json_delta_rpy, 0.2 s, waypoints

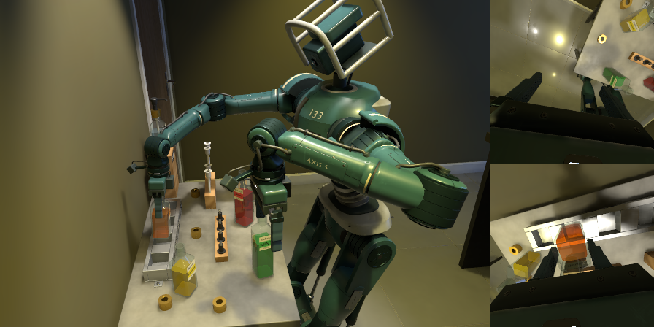R 574 -80 154, 9 7 -99, -15 -99 -9, 56. L 339 343 333, 0 -1 -100, 0 -100 1, 110. Base. Camera 520 992 821, -19 -88 -45, -97 22 -3

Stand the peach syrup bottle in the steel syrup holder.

{"right": {"position": {"x": -0.5, "y": -0.9, "z": -4.1}, "rotation": {"roll": 0.0, "pitch": -0.1, "yaw": 0.0}, "grip": 0.41}, "left": {"position": {"x": -0.4, "y": -0.1, "z": 0.2}}, "base": {"forward": -0.1, "left": 0.0, "turn_left": 0.0}}
